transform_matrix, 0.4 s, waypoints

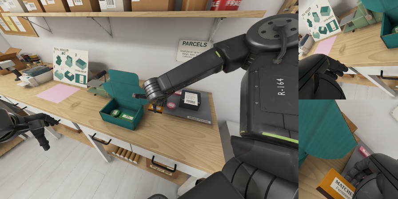R 451 -219 981, 1 0 -100, 73 -68 1, 33, tips 12 15 104, 17 61 105, 3 61 105, -11 61 102, -23 57 92. L 436 197 1036, 0 0 -100, -100 0 0, 81, tips 13 10 103, 18 -89 104, 3 -90 105, -11 -90 102, -24 -88 86. Base. Head -24 40. Camera 130 -35 1346, 70 -31 -65, -41 -91 0
right matrix: 0.680 0.733 0.011 0.451 0.733 -0.680 -0.004 -0.219 0.005 0.010 -1.000 0.981; gripper: 0.033; thumb: 0.012 0.015 0.104; index: 0.017 0.061 0.105; middle: 0.003 0.061 0.105; ring: -0.011 0.061 0.102; little: -0.023 0.057 0.092
left matrix: 0.001 -1.000 -0.002 0.436 -1.000 -0.001 0.001 0.197 -0.001 0.002 -1.000 1.036; gripper: 0.081; thumb: 0.013 0.010 0.103; index: 0.018 -0.089 0.104; middle: 0.003 -0.090 0.105; ring: -0.011 -0.090 0.102; little: -0.024 -0.088 0.086
base: 0.000 0.000 0.000
head: -0.420 0.700

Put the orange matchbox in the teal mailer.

right matrix: 0.663 0.749 -0.001 0.482 0.749 -0.663 0.001 -0.114 0.000 -0.002 -1.000 0.977; gripper: 0.019; thumb: 0.012 0.034 0.100; index: 0.017 0.050 0.103; middle: 0.004 0.056 0.104; ring: -0.010 0.059 0.102
left matrix: 0.000 -1.000 -0.001 0.436 -1.000 0.000 0.000 0.197 0.000 0.001 -1.000 1.036
head: -0.418 0.700
